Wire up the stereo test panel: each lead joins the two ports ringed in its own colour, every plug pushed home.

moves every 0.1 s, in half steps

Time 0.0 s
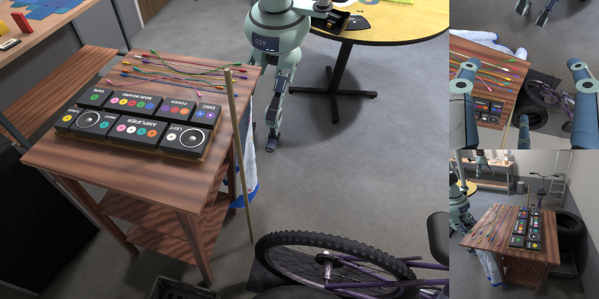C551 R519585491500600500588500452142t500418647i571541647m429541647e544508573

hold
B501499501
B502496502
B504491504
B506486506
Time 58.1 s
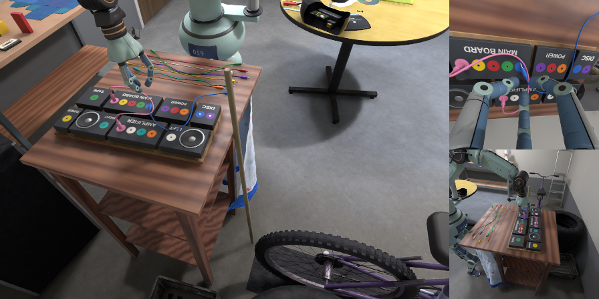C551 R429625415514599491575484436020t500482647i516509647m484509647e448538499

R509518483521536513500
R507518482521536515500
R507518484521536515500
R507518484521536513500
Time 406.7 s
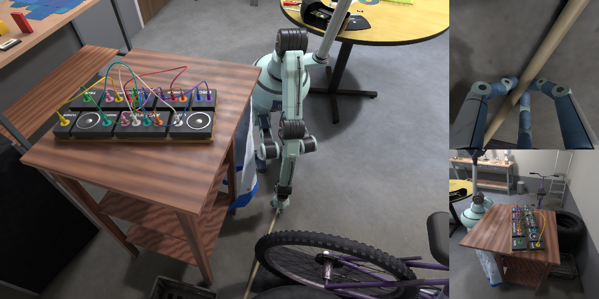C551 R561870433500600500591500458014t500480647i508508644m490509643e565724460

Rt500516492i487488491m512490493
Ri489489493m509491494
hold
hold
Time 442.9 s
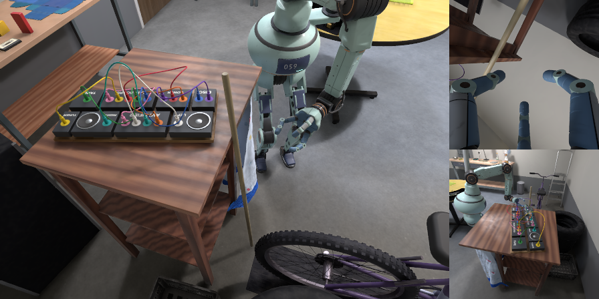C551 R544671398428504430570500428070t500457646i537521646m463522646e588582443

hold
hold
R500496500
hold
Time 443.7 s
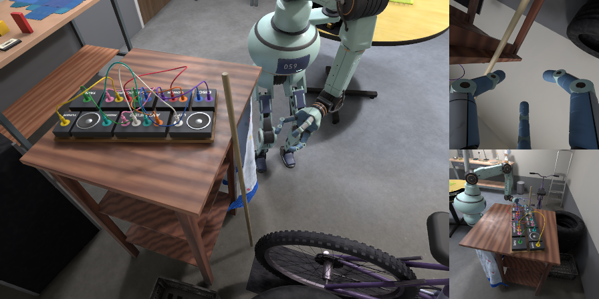C551 R543671399428504430570500428070t500457646i537521646m463522646e588581443

hold
hold
hold
hold
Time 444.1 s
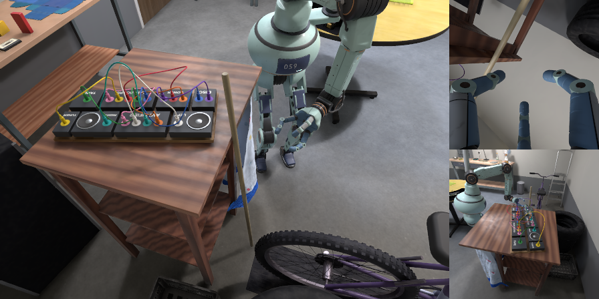C551 R543671399428504430570500428070t500457646i537521646m463522646e588581443

done
